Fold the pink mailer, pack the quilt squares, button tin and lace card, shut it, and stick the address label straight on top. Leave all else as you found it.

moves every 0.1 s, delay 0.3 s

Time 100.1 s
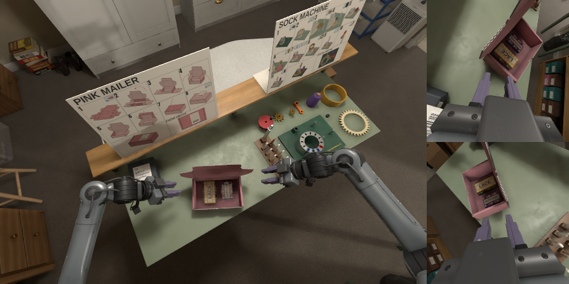C568 R545690292433574499510511599033e617620227 L457696282564576512543478413032e400641203 E500568

R494492512505493500500e499491518 L511481530513519500500e482481544
R498496507503496500500e500495510 L507490516507509500500e492490523
L502498503
hold
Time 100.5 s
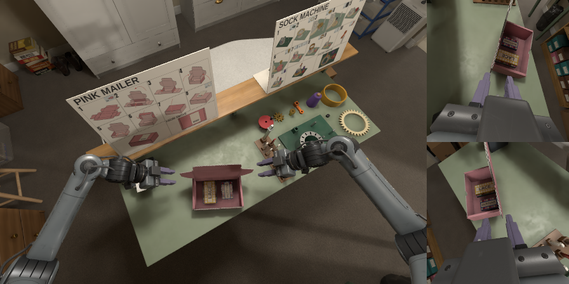C568 R542687298433574496498503600033e615619234 L457688292566575504513494401032e387634219 E500568

hold
hold
R492509499 L509509500500501500500e502500504
R484518499 L516518501500502500500e504500509
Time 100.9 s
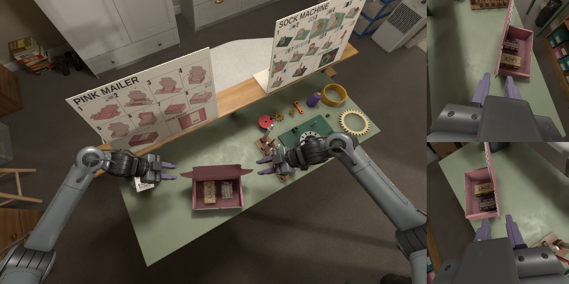C568 R541687299433574496495501600033e615618236 L459687295567574504508498400032e385631225 E500568

R480521499 L518521502500502500500e509504509
R482519499500501500500 L517519501
R490511499 L511512500500501500500
hold
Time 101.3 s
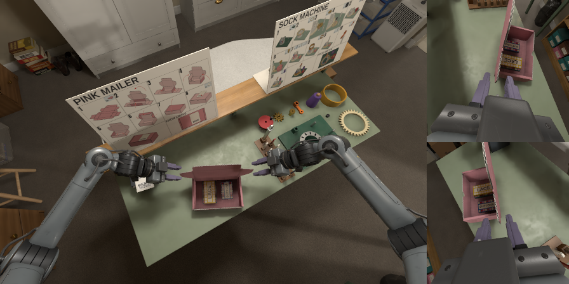C568 R536693299433574496495502600033e611621237 L464693295567574502506498400032e388632228 E500568

R499500501
R500500500500500500467 L500499500500500500468
R500500500
hold
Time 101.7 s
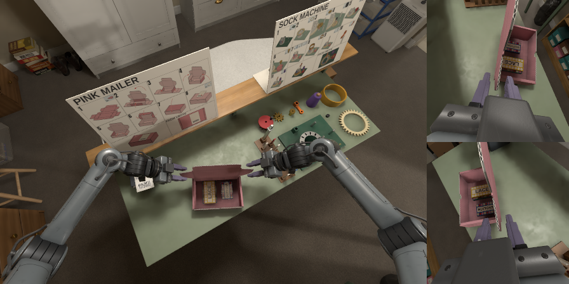C568 R533696298433574496496502600033e609623238 L467696295567574502505498400032e390633229 E500568

hold
hold
hold
hold
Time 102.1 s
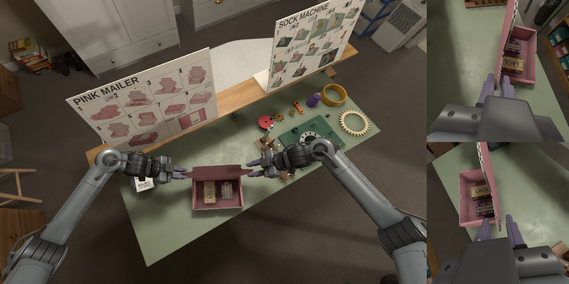C568 R533696299433574496496502600033e609623238 L467696295567574501505498400004e390633229 E500568

hold
hold
hold
hold
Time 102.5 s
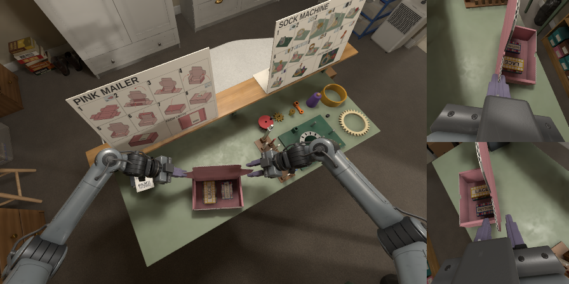C568 R533696299433574496496502600017e609623238 L467696295567574502505498400002e390633229 E500568

hold
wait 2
R500500497501507500500 L500501497501493500500
R500500494502514500500 L501501494502485500500
R499501490501520500500 L502501490501480500500
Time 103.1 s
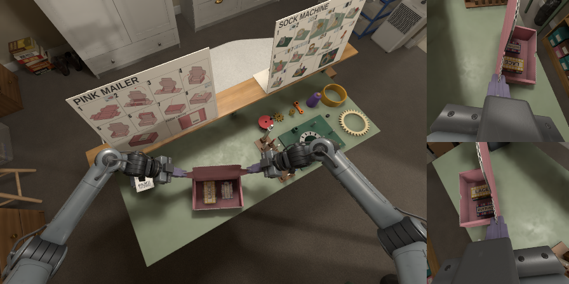C568 R533696298433574496496502600002e609623238 L467696295567574502505498400002e390633229 E500568

R498501491500524500500 L503501491500476500500
R497501492500526500500 L504501492500474500500
R497501492500527500500 L505501492500473500500
R496501492500526500500 L506500493500473500500
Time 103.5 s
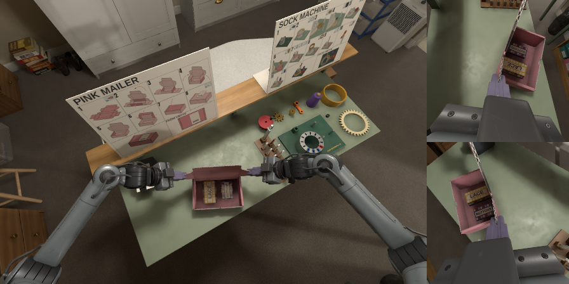C568 R533696296435574516525500597002e614625222 L467696292563574522533500406002e388635212 E500568

R495500493500526500500 L506500494500473500500
R494500494500526500500 L507501495500474499500
R493501495500526500500 L507500495500474499500
R492501495500525501500 L508500495500474500500
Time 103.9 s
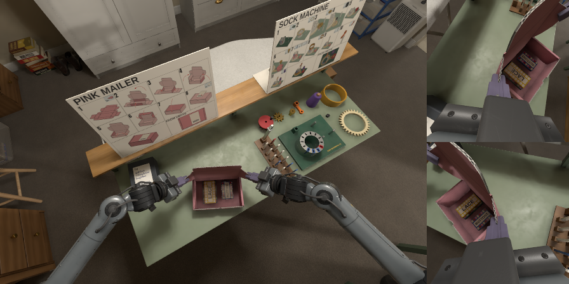C568 R532696293445574538557500582002e615626209 L469696290551575543565500424002e392637197 E500568

R492500495500525501500 L509500496500474500500
R492500497500526500500 L509501497500474499500
R491501498500525500500 L509501498500474499500
R491501498500525501500 L509500499500474500500
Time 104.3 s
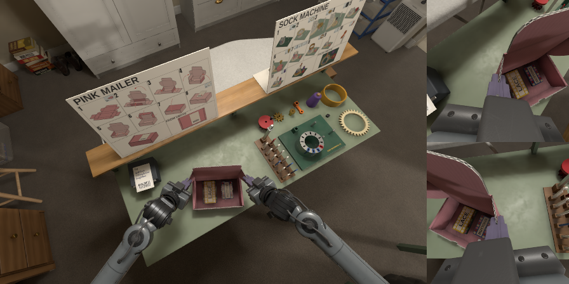C568 R529696290465574557585500552002e607631195 L472696288529575560590501456002e405639181 E500568

R491501498500525501500 L509500499500475500500
R492500499500521500500 L507500500500479499500
R493501499501516500500 L506501500501484499500
R496502496505508501500 L504502496505491500500
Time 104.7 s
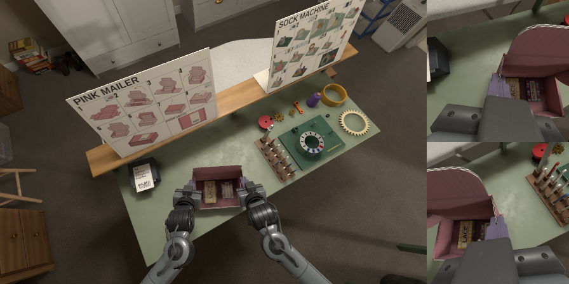C568 R526696289490574566599500515002e589640186 L475696287503575567600501496002e428643176 E500568

R499504492510502501500 L502504491510497500500
R500507487515500501500 L501507487515500501500
R500508486518500501500 L501508486518500501500
R500509485519500501500 L501510485519500501500
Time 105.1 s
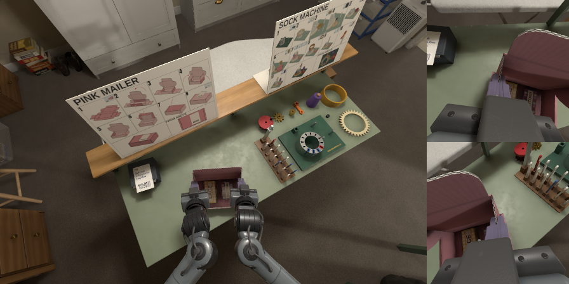C568 R524697287503569573600501495002e575644183 L477697285489569572599499516002e441642175 E500568

R500510486519500501500 L502511486519500501500
R500512487519500501500e495500498 L501512487519501501500
R500512489519500501500 L501512488519501501500
R500510491516500501500 L501511490516500501500
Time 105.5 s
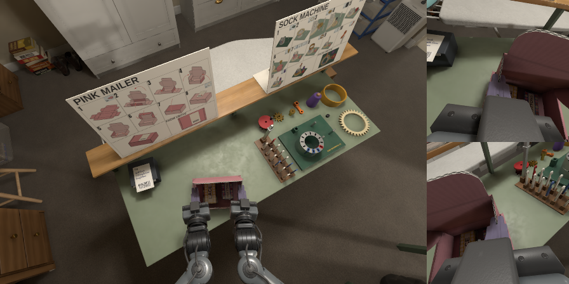C568 R524701281503544590600504495002e577641177 L478701279488545589599496515002e436640171 E500568

R500508493512500500500 L502508493512500501500
R500504497506500500500 L501505496507500500500
L501502499
hold
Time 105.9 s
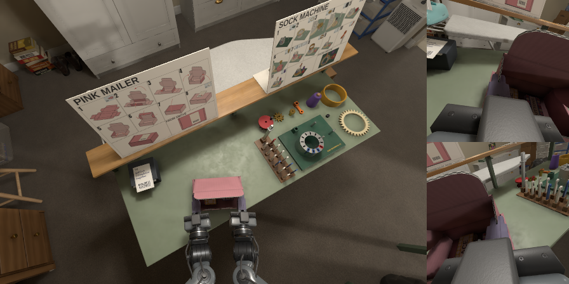C568 R524705277502523597600506496002e572642178 L478705275488523597599494514002e439641172 E500568

hold
R500500500 L501500500500500500522
hold
hold
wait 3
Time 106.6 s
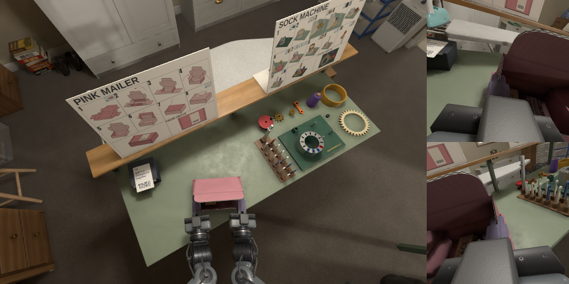C568 R524706276502519598600507497002e570643178 L478706274488520597599494514002e441641173 E500568

L500499497500500500504
L503495479500501501500
L505491461500502502500
L505489462500505507500
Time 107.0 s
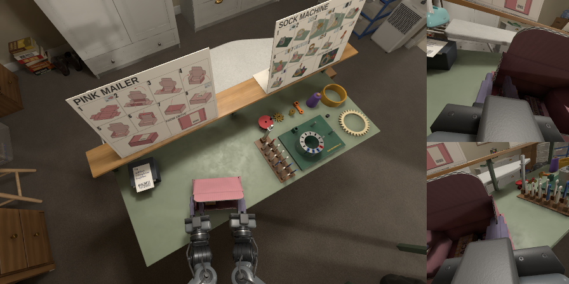C568 R524706276502520598600507497002e570643178 L478706274488520597599494514028e441641173 E500568

R500500500501500500500 L504487476500508514500
L504485489501512519500
L504485495501514522500
L503485497500515523500
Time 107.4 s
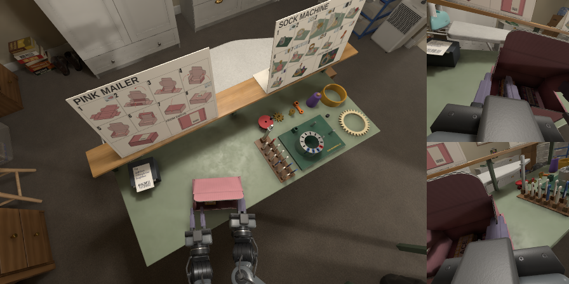C568 R524706276502520598600506497002e570643178 L480702261491519598600499509028e438638165 E500568

L504485497500515523503
L503485497500515523500
L503485497500515523500
L503486496501516523500
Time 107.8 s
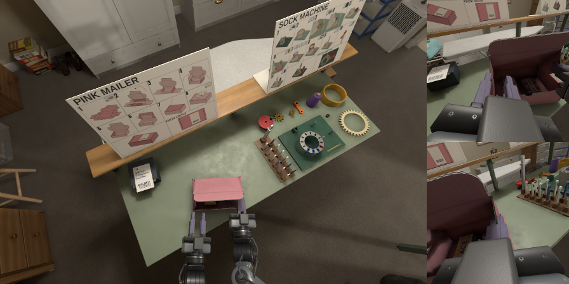C568 R524706276502520598600506497002e570643178 L482695257507519598593535487028e420636166 E500568

L503487496501516524500
L503487496500515524500e469495514
L503486496500515523500
L502486496500515523500
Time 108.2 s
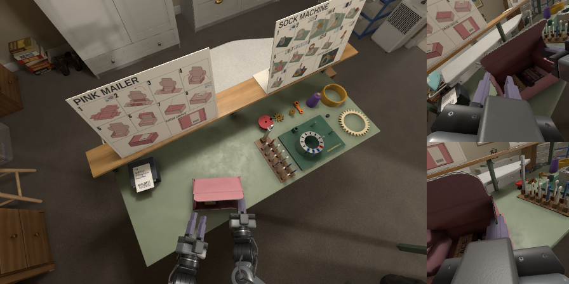C568 R524706276502520598600506497002e570643178 L483689256521523595573562469031e408635169 E500568

L503487496500515523503
L505488499497514520500
L506489505494512516505
L511491513488509510500
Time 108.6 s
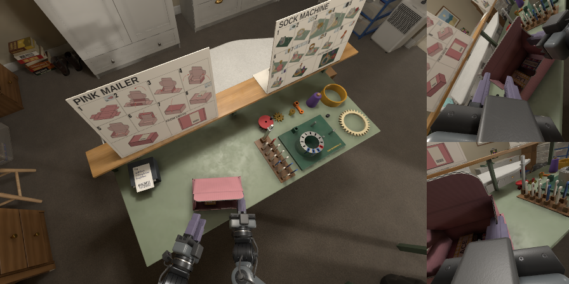C568 R524705276502520598600506497002e570643178 L484683254533533589537582456031e395632174 E500568

L515494520481506506500
L519494525476503502500
L519494525475501499500
L512496516484500499500
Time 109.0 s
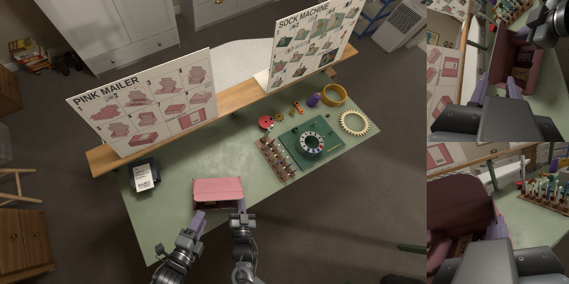C568 R524705276502519598600506497002e570643178 L488678257539554575505580440036e392633181 E500568

L503499505494500500500
hold
hold
hold
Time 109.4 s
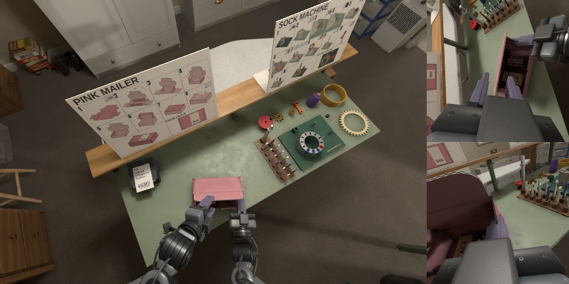C568 R524705277502520598600506497002e570643178 L495676266539572557504561421036e398639189 E500568

hold
L499501499
hold
hold
hold
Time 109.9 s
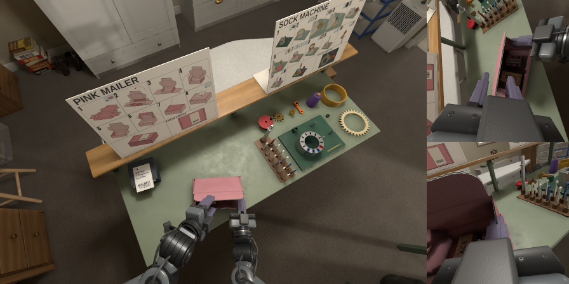C568 R524705277502519598600506497002e570643178 L495676265540573556504560420036e398639189 E500568

L504507505
L507515511
L509517513500501500500
L509515511
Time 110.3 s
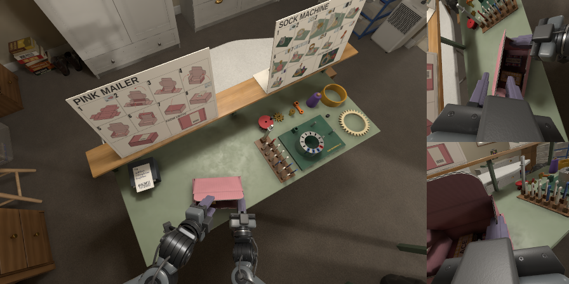C568 R524705277502519598600506497002e570643178 L495677265540573556504560420036e398639189 E500568

L505509506
hold
hold
L500499500499500500464
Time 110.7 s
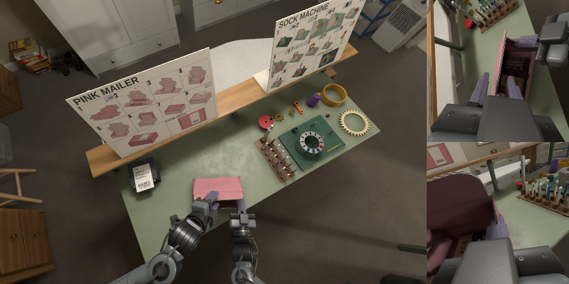C568 R524705276502519598600506497002e570643178 L498684271540573556503560420036e401641193 E500568

hold
hold
hold
hold
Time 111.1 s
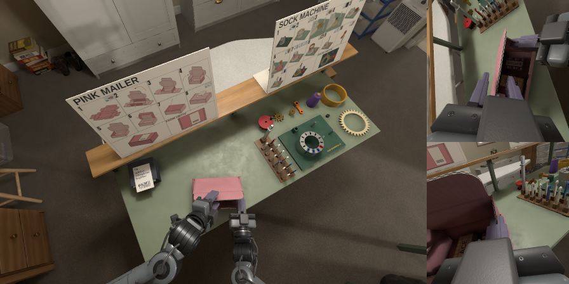C568 R524705276502519598600506497002e570643178 L498684271540573555503559419036e401641193 E500568

hold
hold
hold
hold
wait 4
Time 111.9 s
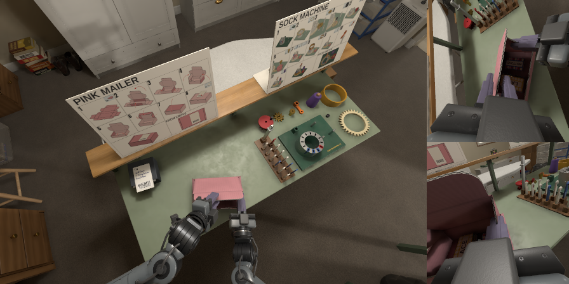C568 R524705276502519598600506497002e570643178 L498684271540573555503559419014e401641194 E500568

hold
L501502499506500500500
L501503497513500500500
L501505495518500501500
L500506494521500501500
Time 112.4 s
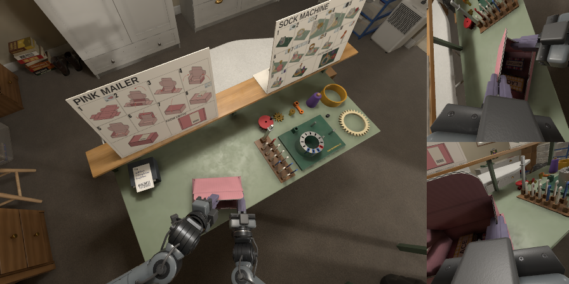C568 R524705277502519598600506497002e570643178 L498684271540572556503560420006e401641194 E500568

L500507494522500501500
L500508495522500501500
L500509495522500501500
L500510496523500501500
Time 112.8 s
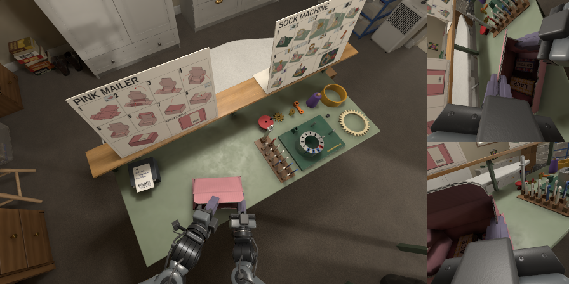C568 R524706276502519598600506497002e570643178 L498685269539554575503580441006e401640189 E500568

L500510497523500501500
L500509498522500501500
L500509499522500502500
L500509500522500502500
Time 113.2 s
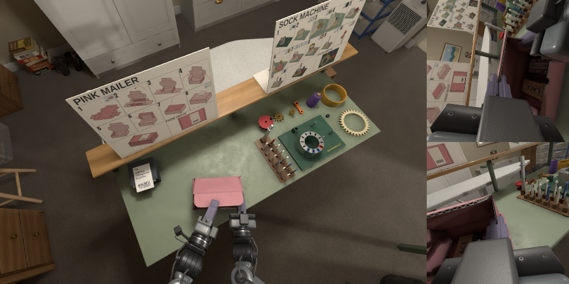C568 R524705277502519598600506497002e570643178 L498688267539525589502596472006e405641187 E500568

L500508500519500501500
R500500499500500500522 L500507500514500500500
L500505500507500500500
L500502500502500500500
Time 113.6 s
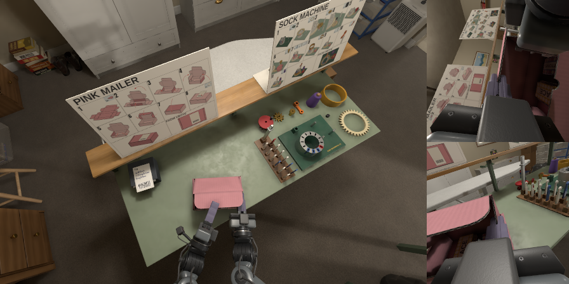C568 R524705277502519598600506497002e570643178 L499691267539495592500600506006e415644187 E500568

hold
R499500500
hold
R500499497
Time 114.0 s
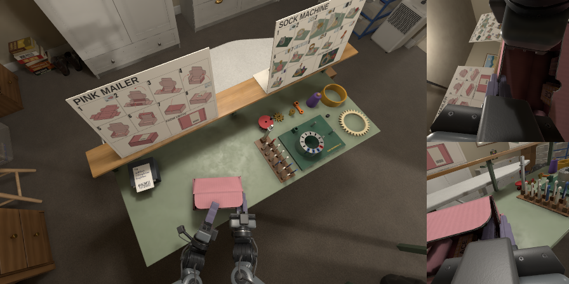C568 R524705276502519598600506496024e570643178 L499692267539486591500599516006e422646188 E500568

R501496481499499500500
R502494466497497500496
R508496473493492499500
R513499492488487498492
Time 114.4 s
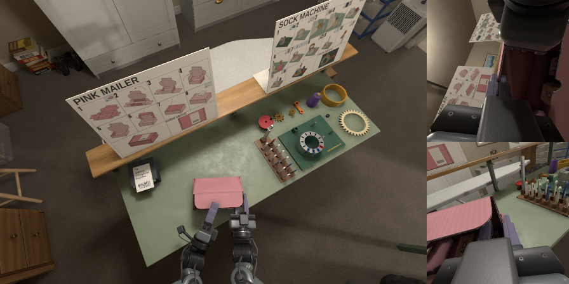C568 R524705275502519598600506497024e570643178 L499692267539486591500599516006e422646188 E500568

R517500506484484497500
R517501510482481497489
R518502511482480497500
R519502510482480497497
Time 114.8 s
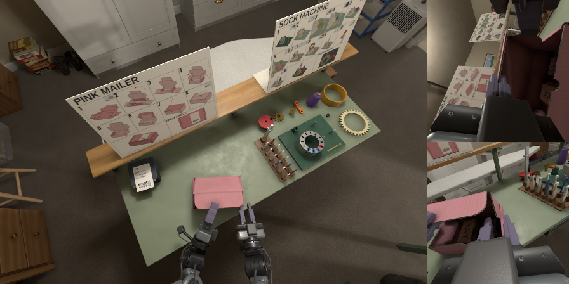C568 R529704267486537592599505514016e592634174 L499692267539486591499599515006e422646188 E500568

R518502510482480497500
R518502510482480496500
R515502513484480495500
R511501518488479494497
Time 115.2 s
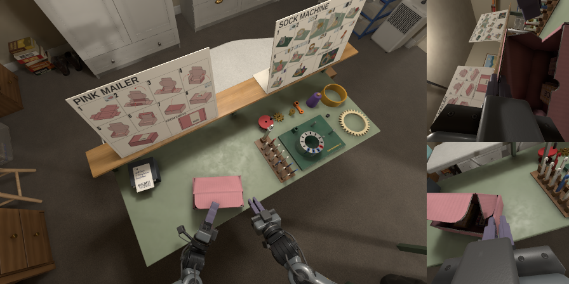C568 R537705271463561570591508541010e617621189 L499692267539486591500599515006e422646188 E500568

R504502524492477493500
R499503530495476493495
R495502534498475493500e490507545
R492502536500474492500
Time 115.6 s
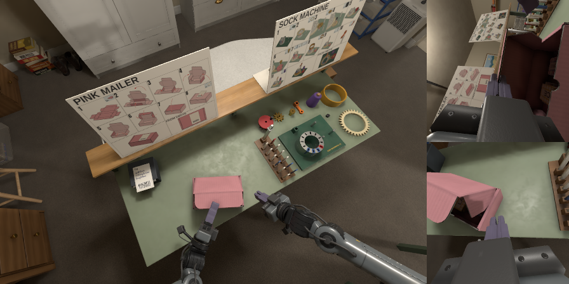C568 R542705277452575546577510563003e626614202 L499692267539486591500599515006e422646188 E500568

R489502535501474492500
R486502531501476493500
R480501525501479494500
R472500518501482495500
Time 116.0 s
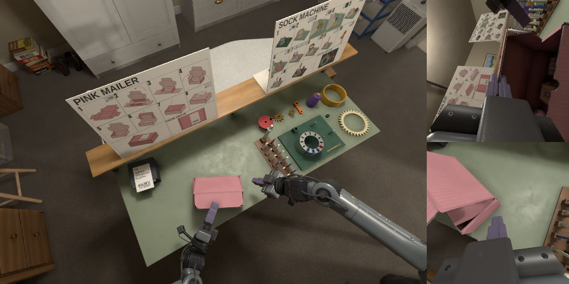C568 R539707293448582523544502590000e620618226 L499693267539486591500599515006e422646188 E500568

R461500510501486497500
R454500503502489498500
R450500499502490499500
R449500498502491499500
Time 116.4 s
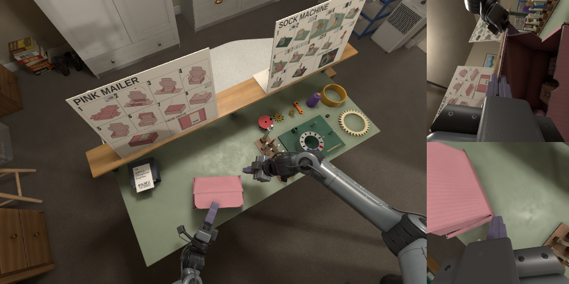C568 R529707302449585511519499598000e611621239 L499693267539486591499599515006e422646188 E500568

R448499498503492499500
R452499497503492499500
R471499498
hold
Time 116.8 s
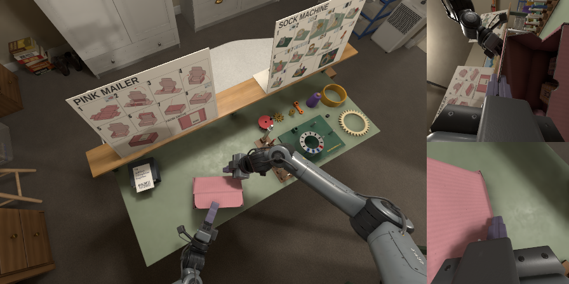C568 R507707301449586506504495600000e597626248 L499693267539486591499599515006e422646188 E500568

R501500500
hold
R499501499
R495504496
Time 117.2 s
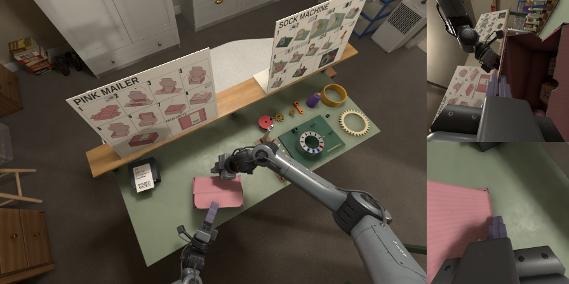C568 R496707301450586505498493600000e588628253 L498693267539486591499599515006e422646188 E500568

R489508492
R488508491
R491507492 L500501500500500500514
R496505494
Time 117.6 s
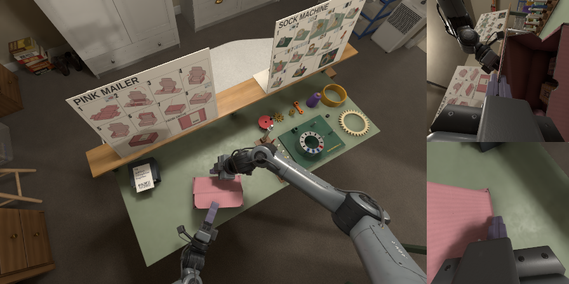C568 R494709299450586505498493600000e586629252 L499693267539486591499599515006e422646188 E500568

R499503495 L500502500500500500530
R500502498 L499511501496500500500
R500501499 L499521501490501500500
R500501499 L499520498486501499500
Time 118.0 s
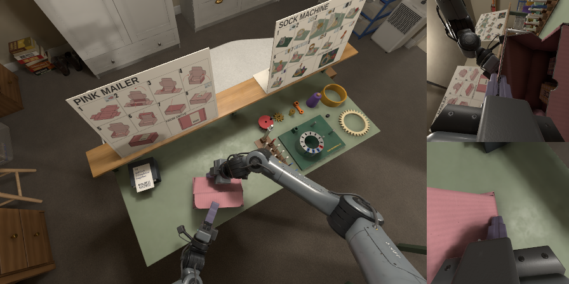C568 R491711296450586505498493600000e585631251 L499693267539486591499599515021e422646188 E500568

R500501497 L500515496483500499500e484498499
R501502495 L500513496481500500500
R501503495 L500513498481500500500
R500503494 L500513499481500499500
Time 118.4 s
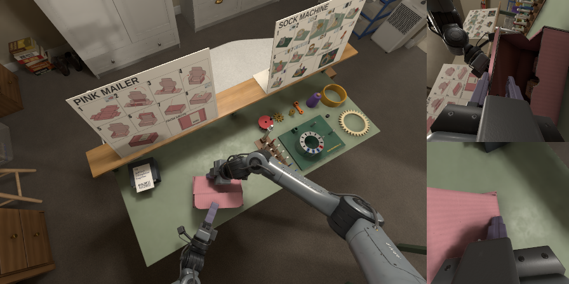C568 R491711296450586505498493600000e585631250 L498701266539503592501600496037e419645187 E500568

R500504494 L500514500481500499500
R501504493 L500512501481500500500
R501505492 L500511501481500500500
R501505492 L500508501483500499500
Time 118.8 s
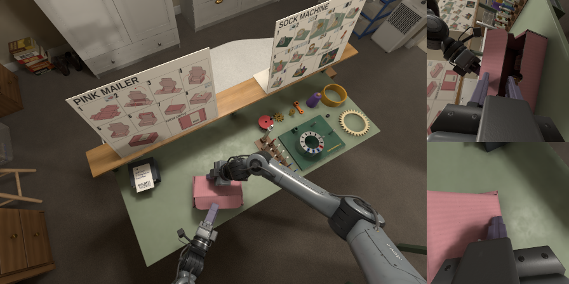C568 R491711296450586506499492600000e585631250 L499705264539525588501596472036e413644187 E500568

R500505492 L500506500486500499500
R500506492 L499505501489500500500
R500506492 L499505501492500500500
R501506492 L500507501494500500500
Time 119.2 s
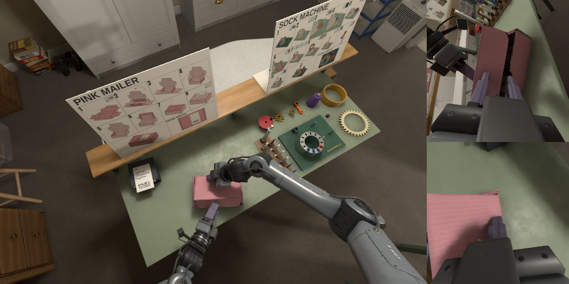C568 R491712295449586507499492600000e586631249 L499709264540547579502585448036e409642187 E500568

R501506491 L500509501
R501506491 L500508501498499500500
R501506491 L500509500497499500500
R500507491 L500512498496500500500
